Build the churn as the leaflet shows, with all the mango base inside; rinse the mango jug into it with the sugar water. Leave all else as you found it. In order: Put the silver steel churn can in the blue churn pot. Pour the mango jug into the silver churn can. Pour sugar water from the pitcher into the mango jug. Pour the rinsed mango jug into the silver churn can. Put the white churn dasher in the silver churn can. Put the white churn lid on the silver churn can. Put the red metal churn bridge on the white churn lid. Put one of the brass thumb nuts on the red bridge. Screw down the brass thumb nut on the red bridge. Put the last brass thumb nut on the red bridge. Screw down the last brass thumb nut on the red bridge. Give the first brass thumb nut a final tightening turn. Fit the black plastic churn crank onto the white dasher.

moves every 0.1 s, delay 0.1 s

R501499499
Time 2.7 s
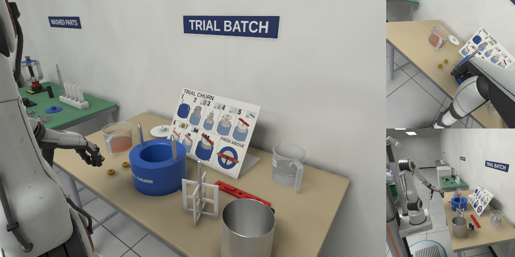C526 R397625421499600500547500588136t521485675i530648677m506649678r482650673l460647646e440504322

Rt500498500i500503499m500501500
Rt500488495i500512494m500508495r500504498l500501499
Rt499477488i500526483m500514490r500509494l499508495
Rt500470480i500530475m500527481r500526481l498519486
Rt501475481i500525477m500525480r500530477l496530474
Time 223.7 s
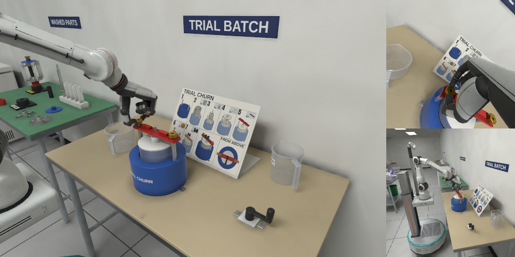C526 R445607476499600503561498579010t525544654i527587656m509564589r486561580l469559572e343504404

R501502498
R502502499
hold
R502502500
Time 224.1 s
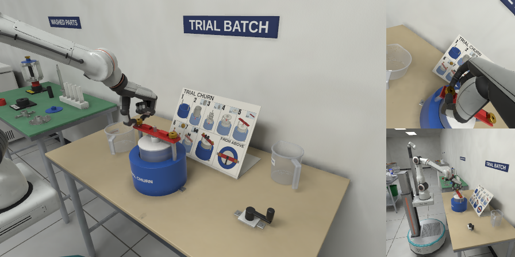C526 R445607476499600503562498578010t526544654i527587656m509564589r486561580l469559572e343504404

R502502501
R502502502
R501502501
R500502500
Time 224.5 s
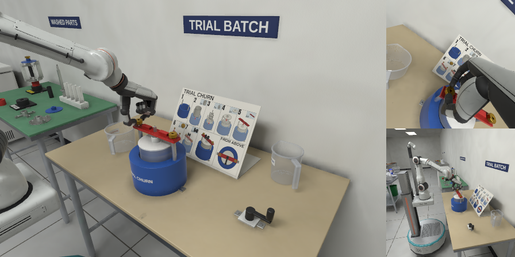C526 R445607476499600503562498578011t526543654i527586656m509564589r486561580l469559572e344504404

hold
hold
R500501500t501510497i500491496
R500500500t500501500i500499500
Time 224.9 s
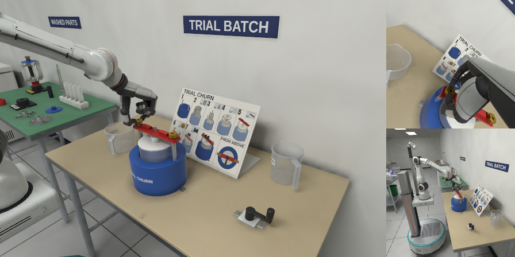C526 R445607476499600503562498578011t526543654i527586656m509564589r486561580l469559572e343504404

R499500500499500500500t500499500i500501500
R499501500497500499500t500498500i501502500
R497501497t500498500i500502500
R497501492t500497500i500502500
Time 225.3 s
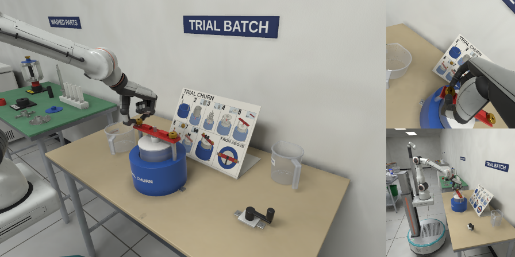C526 R445607476500600500562500578014t526541654i526589656m509564589r486561580l469559572e343504404

R501500489i500502500
R505501488t500499500i500500499
R509501493
R510500501i500496498
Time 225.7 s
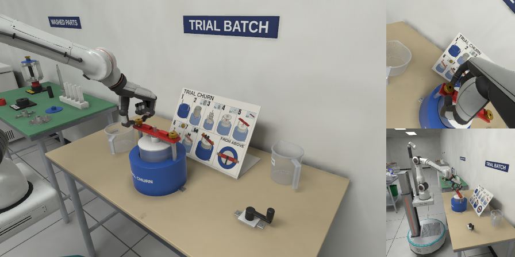C526 R446607472500600500562500578019t526539654i526595657m509564589r486561580l469559572e343504404

R507499503
R502500501t499500500i499501500m500498507r500497504l501497504
Rm500499508r500495506l500498504
R500499500i499502501m500499508r500499507l501497508
